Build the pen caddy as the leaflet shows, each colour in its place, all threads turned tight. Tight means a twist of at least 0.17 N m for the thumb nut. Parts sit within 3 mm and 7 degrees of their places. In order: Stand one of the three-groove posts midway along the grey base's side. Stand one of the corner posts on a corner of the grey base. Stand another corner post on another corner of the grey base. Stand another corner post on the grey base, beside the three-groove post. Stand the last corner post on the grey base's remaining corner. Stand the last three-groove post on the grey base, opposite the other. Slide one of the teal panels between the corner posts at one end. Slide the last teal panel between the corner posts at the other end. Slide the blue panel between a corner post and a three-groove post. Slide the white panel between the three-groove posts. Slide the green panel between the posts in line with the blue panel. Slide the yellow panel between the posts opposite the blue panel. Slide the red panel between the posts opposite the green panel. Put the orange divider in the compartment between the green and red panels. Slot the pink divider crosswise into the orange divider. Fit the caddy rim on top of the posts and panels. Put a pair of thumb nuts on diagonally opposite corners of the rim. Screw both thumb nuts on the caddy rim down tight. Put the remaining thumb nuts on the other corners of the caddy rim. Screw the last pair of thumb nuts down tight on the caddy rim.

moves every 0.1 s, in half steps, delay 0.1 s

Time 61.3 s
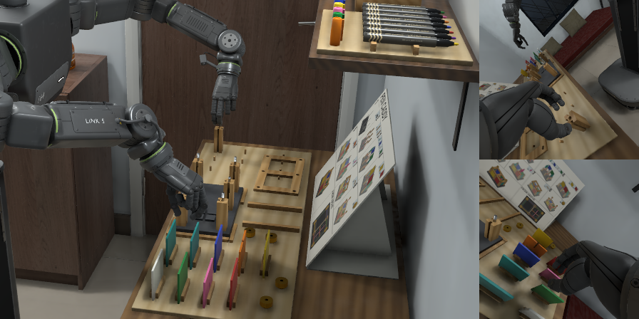C526 R482677551500600500599500486018t513524605i520555606m505555605r492534556l482532550e405612505 L495690699500600500515500599031t512483604i520439605m506438605r492466555l482467550e435624748

hold
L498522501
L498546501t500498500i500502500m500503500
L498562501t500496500i500504500m500505500e520514486
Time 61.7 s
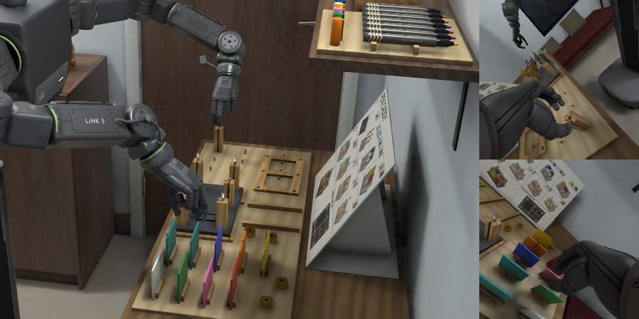C526 R482677551500600500599500486018t513524605i520555606m505555605r492534556l482532550e405612505 L495691699500600500515500599031t512483604i520439605m506438605r492466555l482467550e436624748

L497562499500498500500i500504500
L497544499500498500500t500497500i500504500m500505500
Lt500497500i500504500m500505500
Li500504500
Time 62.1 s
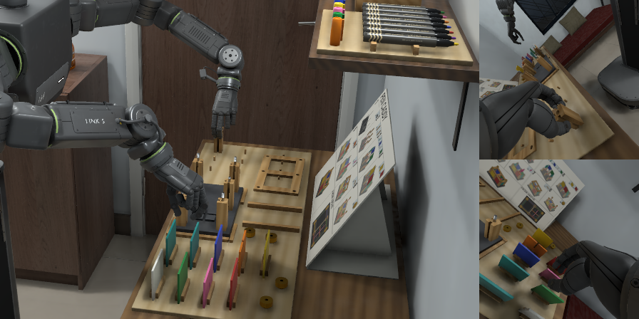C526 R482677551500600500599500486018t513524605i520555606m505555605r492534556l482532550e405612505 L495701699500600500514500599022t512479604i520444605m506444605r492466555l482467550e438627746

Lt500497500
Lt501494499i499502500m499503499
Lt501485496i499505498m499507497r500500498l500500498
L498484501t502479493i498509497m499510495l501500498
L498456501r500500498
